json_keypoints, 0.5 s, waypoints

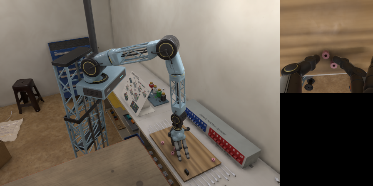R 633 7 61, -1 0 -100, 62 -79 -1, 34, tips 0 -29 176, 30 125 157, 0 27 178, -30 125 157. Base. Camera 759 -1016 1156, -30 79 -53, 94 34 -2
{"arm": {"points": [634.5, 6.5, 180.5, 617.0, 28.1, 60.7, 650.0, -14.2, 60.3], "thumb": [0.0, -29.5, 176.1], "index": [30.3, 124.5, 157.2], "middle": [0.0, 27.4, 178.0], "ring": [-30.3, 124.5, 157.1]}, "base": [0.0, 0.0, 0.000]}

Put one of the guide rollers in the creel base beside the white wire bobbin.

{"arm": {"points": [634.3, 8.5, 161.7, 616.9, 30.0, 41.9, 649.8, -12.1, 41.5], "thumb": [0.0, -29.3, 175.9], "index": [30.3, 124.5, 156.4], "middle": [0.0, 27.8, 178.1], "ring": [-30.3, 124.6, 157.0]}}
